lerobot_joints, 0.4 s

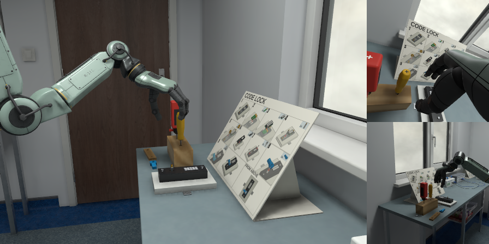R joints -15 6 116 -35 -88 54, 604 26 202, 23 -1 -97, 68 -71 16, 70, tips 20 12 149, 27 100 150, 5 102 150, -16 103 146. Torso joints 720. Base. Camera 193 -800 398, 47 85 -24, 87 -49 -1
{"j1.pos": -15.2, "j2.pos": 5.8, "j3.pos": 116.3, "j4.pos": -35.0, "j5.pos": -88.4, "j6.pos": 54.0, "grip.pos": 60, "thumb_x.pos": 19.5, "thumb_y.pos": 12.4, "thumb_z.pos": 148.5, "index_x.pos": 26.7, "index_y.pos": 100.2, "index_z.pos": 150.2, "middle_x.pos": 5.1, "middle_y.pos": 102.2, "middle_z.pos": 150.0, "ring_x.pos": -16.2, "ring_y.pos": 103.1, "ring_z.pos": 145.7, "t1.pos": 719.9, "forward.pos": 0.0, "left.pos": 0.0, "turn_left.pos": 0.0}

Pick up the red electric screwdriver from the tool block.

{"j1.pos": -16.3, "j2.pos": 18.5, "j3.pos": 111.4, "j4.pos": -25.3, "j5.pos": -93.8, "j6.pos": 33.6, "grip.pos": 56, "thumb_x.pos": 19.5, "thumb_y.pos": 14.8, "thumb_z.pos": 148.5, "index_x.pos": 27.2, "index_y.pos": 97.6, "index_z.pos": 150.2, "middle_x.pos": 5.1, "middle_y.pos": 99.4, "middle_z.pos": 150.0, "ring_x.pos": -16.1, "ring_y.pos": 98.9, "ring_z.pos": 145.7, "t1.pos": 719.9, "forward.pos": 0.0, "left.pos": 0.0, "turn_left.pos": 0.0}
